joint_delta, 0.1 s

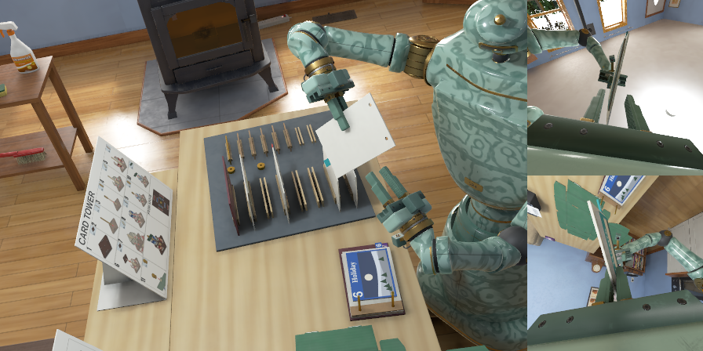R joints 122 49 -76 99 148 -81 -20, 508 -108 421, 21 75 -63, -94 -3 -34, 6. L joints 51 -1 -8 88 142 -87 -53, 531 8 351, -13 -88 45, 94 3 33, 36. Torso joints 249. Base. Camera 1203 674 1257, -37 -64 -67, -77 62 -16

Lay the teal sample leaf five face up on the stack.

R500501500501500500500494 L500483494509473522498500 B500500500
